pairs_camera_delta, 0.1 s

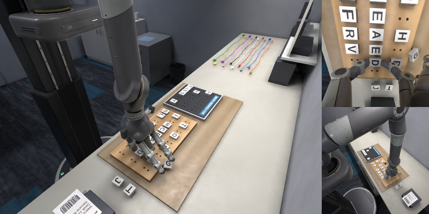R -81 165 684, 2 80 60, 81 34 -47, 31, tips 0 -28 176, 30 124 157, 0 26 179, -30 124 157. Camera 1373, -2 -80 -60

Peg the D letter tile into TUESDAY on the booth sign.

position x=+0 y=-1 z=-1 grip=-17 thumb thumb_x=+0 thumb_y=+6 thumb_z=-2 index index_x=+0 index_y=-8 index_z=+6 middle middle_x=+0 middle_y=-11 middle_z=-4 ring ring_x=+0 ring_y=-8 ring_z=+6
